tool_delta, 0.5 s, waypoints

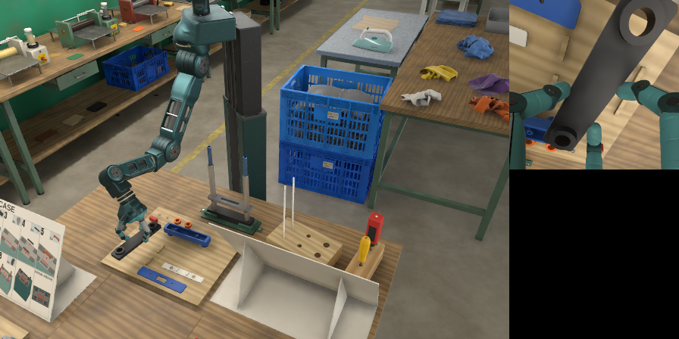R -437 1070 1091, 0 100 0, -81 0 58, 57, tips 0 -38 153, 31 18 152, -31 18 152. Base. Camera 1166, -1 59 81, 100 2 0

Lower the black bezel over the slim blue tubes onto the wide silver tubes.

R529540420500500541486t500508498i497495499m504496499 B500500500
